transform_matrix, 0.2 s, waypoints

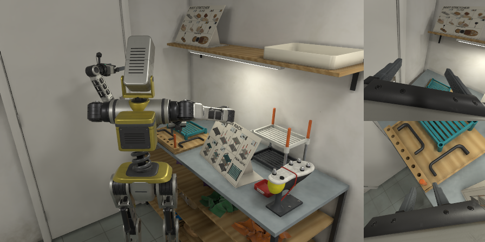R 393 -145 162, 49 11 -87, 22 -97 0, 42. L 491 221 575, 90 -43 -7, -43 -90 -7, 110. Base. Camera -1224 -275 914, 92 5 -38, 4 -100 -3
right matrix: 0.845 0.225 0.485 0.393 0.195 -0.974 0.112 -0.145 0.498 0.000 -0.867 0.162; gripper: 0.042
left matrix: 0.033 -0.432 0.901 0.491 -0.094 -0.899 -0.428 0.221 0.995 -0.071 -0.070 0.575; gripper: 0.110
base: 0.000 0.000 0.000

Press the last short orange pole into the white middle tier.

right matrix: 0.843 0.233 0.485 0.393 0.202 -0.972 0.116 -0.141 0.498 0.000 -0.867 0.154
left matrix: 0.033 -0.433 0.901 0.491 -0.094 -0.899 -0.428 0.220 0.995 -0.071 -0.070 0.575
